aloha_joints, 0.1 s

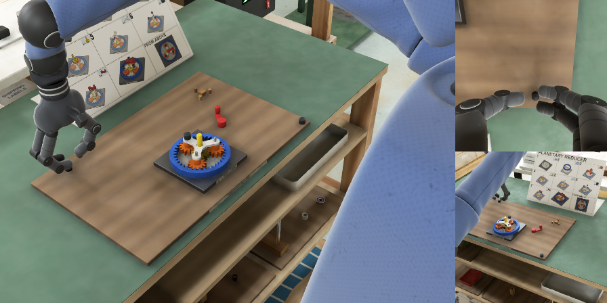R joints 110 -2 -117 81 -66 25 81, 792 182 42, -2 0 -100, -4 100 0, 20, tips 0 -22 159, 15 21 160, -15 20 160. Torso joints 615. Camera -186 630 927, 55 -52 -65, -69 -72 -2
[1.924, -0.029, -2.038, 1.415, -1.156, 0.435, 1.407, 0.13, 0.000, -0.022, 0.159, 0.015, 0.021, 0.160, -0.015, 0.020, 0.160, 0.615]

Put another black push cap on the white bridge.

[1.915, -0.037, -2.039, 1.402, -1.146, 0.418, 1.408, 0.13, 0.000, -0.022, 0.159, 0.015, 0.021, 0.160, -0.015, 0.021, 0.161, 0.616]
